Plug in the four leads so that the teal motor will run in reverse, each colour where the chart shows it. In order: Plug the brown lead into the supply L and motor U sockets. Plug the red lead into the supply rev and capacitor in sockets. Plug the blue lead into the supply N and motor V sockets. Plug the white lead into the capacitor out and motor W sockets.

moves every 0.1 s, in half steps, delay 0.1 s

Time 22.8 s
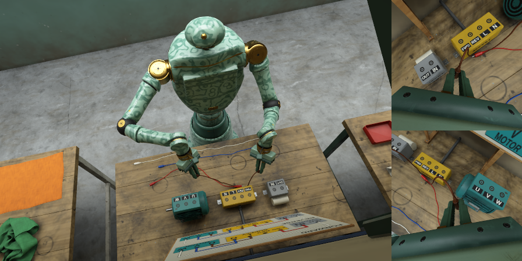C561 R472778338532582452439479424012e390743395 L547797348487581443418523552012e574785441

R482482442486516472500 L415496452476482523500
R484486440484518471500 L418496450476482523500
R486490440484518471500 L422500447476482523500
R488496441484518471500 L425502444476480523500
R493502446486518472500 L438504445476480521500
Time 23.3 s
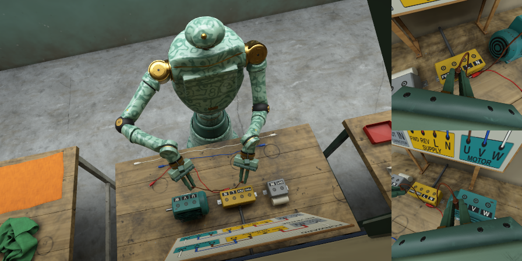C561 R467775321542563435422489438012e386748400 L524797332483563424406512531012e559787438

R499504453486518472500 L451506449476482521500
R501504463487516474500 L468508455478484521500
R503506473487514478500 L484508462481486518500
R503504483490510484500 L495508475488490513500
R502502489494506489500 L501506484491492508500
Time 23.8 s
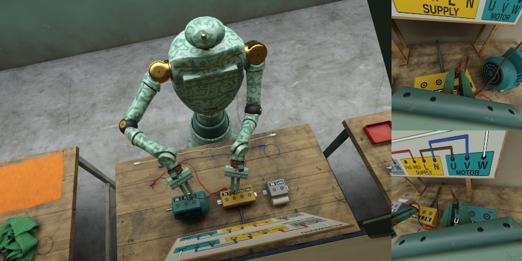C561 R468776313545548425414499448012e389756402 L517799322485548414402500518012e551787437

hold
R502500500500502498500
hold
R500500502
hold
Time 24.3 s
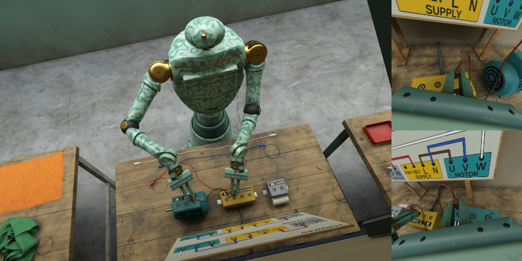C561 R468777313545547424414500450012e389757402 L518799322485547413401500516012e550787437

L500500500
hold
R500496502
hold
hold
hold
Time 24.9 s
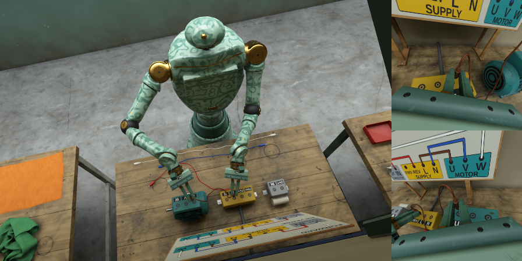C561 R468776313545547424414500449012e389757402 L518799322486547413401500516012e550787437

R502504502 L502504502
R504510501 L504508499
R507516503 L504516499
R507520503 L504518499
R502520502 L502518502
R500518502 L502516502
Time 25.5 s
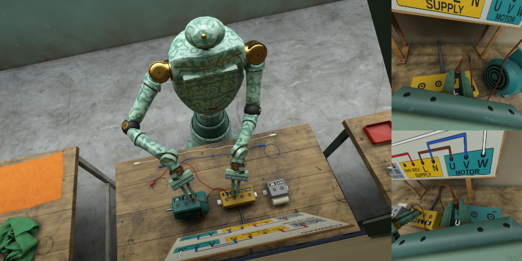C561 R469780313545547424414500449012e390759403 L519803321486547413401500516012e551787437

R500514500 L500514500
R500514500 L500514500
R500516500 L498514500
R502516502 L500516500
L500512500
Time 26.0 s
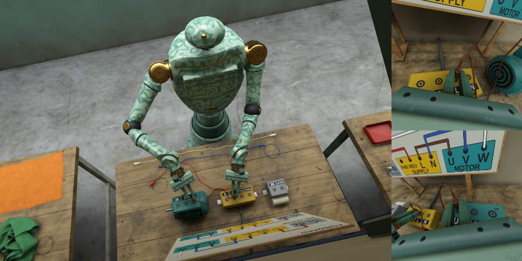C561 R469784313545545423414500449012e391761404 L519807321486547413401500516012e551787437

R498510502
R498506502
L500504500
R498508502 L500506500
R500514500 L500512500
R500522500 L500520500
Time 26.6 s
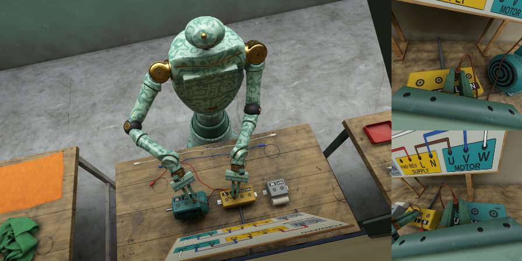C561 R469785313545546423414500449012e391762404 L519808321485546413401500516012e551787438

R500524500 L500526500
R500528500 L500530500
hold
hold
R500508500 L500510500
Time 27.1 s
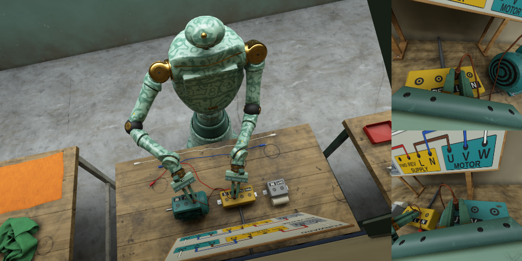C561 R469787313545544423414500449012e392763405 L519809321485545412401500516012e550787438

R500498500 L500500500
R500496500
L500498502
hold
hold
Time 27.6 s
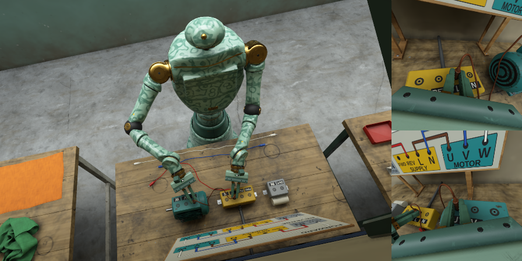C561 R469787313545547424414500449012e392762404 L519809321485547413401500516012e551788438

hold
hold
R500498500500500500516 L500500502500500500516
R498500500
R497502505 L501498504
R496496509 L502496508
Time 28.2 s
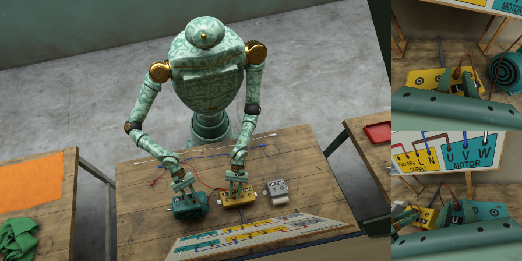C561 R469787313545547424414500449028e391762404 L519809322485547413401500516028e551788438

R493490516 L503494516
R488488523 L505492524
R486484533500498502500 L508488529504504497500
R484482540503498504500 L511488534507506493500
R485484544505498505500 L514488538512512487500
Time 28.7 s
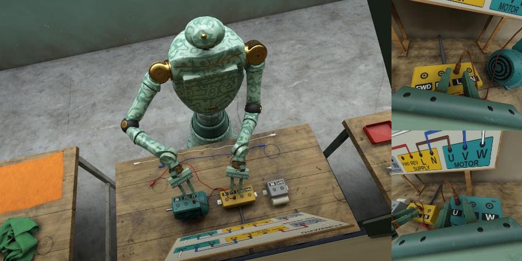C561 R466783319545548425414500449028e386760407 L520807328485549414402502519028e554790442

R485488546509496506500 L516488540517516482500
R488490549509496506500 L517488541520520479500
R490494551510496508500 L519490541522522477500
R492500553512496508500 L523490540522522477500
R494504552512496508500 L524488538522522477500e533484483
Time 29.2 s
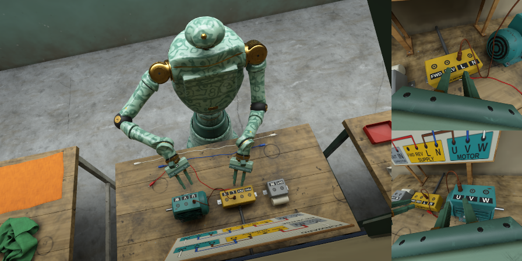C561 R462781332544557430416499446028e378755411 L525804338481566427408514536028e562789442

R499508553512494508500 L526488537524522477500
R503514553512494508500 L528490535524520477503
R504520550510496508500 L530490535524520479500
R508524547510496508503 L532488534524522477503
R513528544512496508500 L534488534524522477500
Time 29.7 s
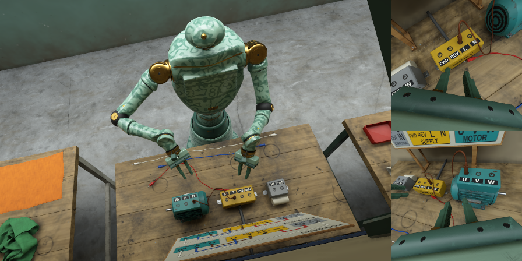C561 R463785346542566438418498443029e376753413 L532801348484582446421523557033e568785438

R514532540512496508503 L536490534522520477503
R516538536512496508500 L537492533524520477500
R519540531510494508500e514510489 L537492531524520477503
R521542524510494508500 L539494531524522477500
R520544516512496508500 L541494528524522477500
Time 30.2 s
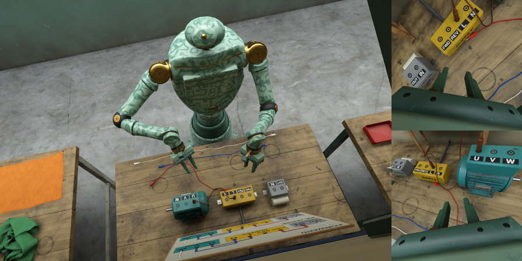C561 R467795354540574446421498439032e379756411 L541799357494594465439524575039e572781434

R521546512512496508500 L541494528524522477500
R520546506510496508503 L541496528522520477505e533468483
R518546498510496508500 L544502526522520477500e548458484
R519546492512496508504 L546506525524520477500e552454483
R518544486512496508500 L542512524524520477500e543458483
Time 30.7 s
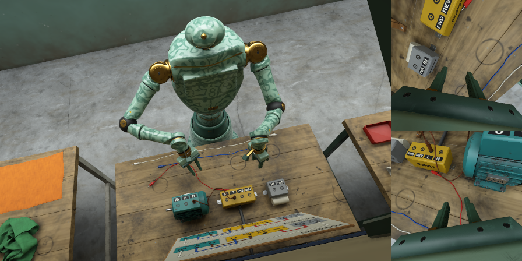C561 R473808355536582456423499436036e386761408 L552799364509598484459518590044e582773430

R512540481510496508500 L537518521524520479500e534462485
R510532478509496506500 L530522518524522479500e523462483
R508526480509496506500 L523522514522520479500e510466480
R507520484509496506500 L516520509518518480500e501470477
R503514485507496507500 L509516504517516482500e498474478
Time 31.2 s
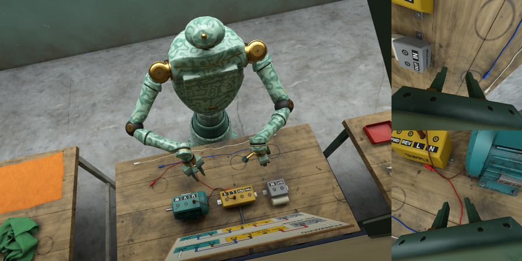C561 R475817349531589466426500433036e394763403 L560806368529596502481504598044e587764425

R500510490505498505500 L505512503512512487500e496478482
R499506494 L502506502507506493500e498486488
R502500498502500502500
L500500502
R500498500500500500500
